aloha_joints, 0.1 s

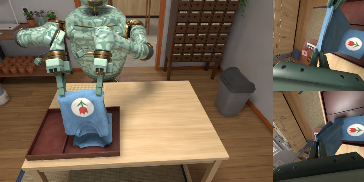R joints 114 17 -82 70 -136 91 118, 704 -68 1050, 58 12 -80, -81 4 -58, 6. L joints 99 10 -53 69 84 -112 -9, 706 70 1050, 58 -12 -81, -81 -4 -58, 8. Torso joints 206. Base. Camera 1276 175 1479, -80 6 -60, 6 100 2
[1.722, 0.179, -0.924, 1.201, 1.468, -1.947, -0.152, 0.07, 1.991, 0.290, -1.433, 1.213, -2.365, 1.582, 2.053, 0.06, 0.206, 0.000, 0.000, 0.000]

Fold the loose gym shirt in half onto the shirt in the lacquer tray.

[1.709, 0.172, -0.930, 1.163, 1.386, -1.867, -0.212, 0.05, 1.963, 0.265, -1.432, 1.166, -2.395, 1.523, 2.060, 0.06, 0.206, 0.000, 0.000, 0.000]
